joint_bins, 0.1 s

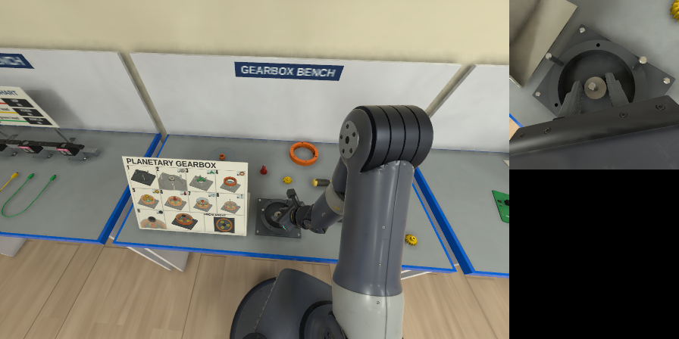R joints -31 50 122 127 31 11, 334 269 30, 16 57 -81, 96 -26 0, 38. Torso joints 534. Base. Camera 6 191 751, 53 30 -80, 49 -87 0

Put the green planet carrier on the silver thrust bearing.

128 120 130 120 125 137 109 128 128 128 128
